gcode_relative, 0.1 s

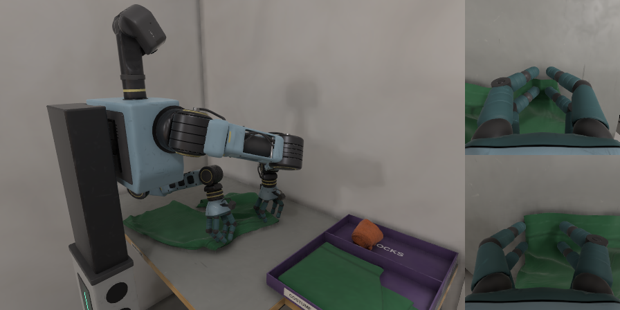R 508 -125 29, 1 0 -100, -97 23 -1, 50, tips 18 -33 131, 19 33 132, -19 33 131, -19 -33 131. L 247 -133 49, -8 -33 -94, -100 1 9, 9, tips 19 13 131, 19 -13 131, -19 -13 131, -19 12 131. Base. Camera -283 -747 574, 66 70 -27, 72 -69 -3

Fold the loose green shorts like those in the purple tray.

T1 G91 G1 X-0.1 Y-0.2 Z-0.7 A0.0 B0.3 C-0.1 S49.5
T2 G91 G1 X-0.7 Y-0.1 Z-0.9 A0.0 B0.0 C0.0 S9.8
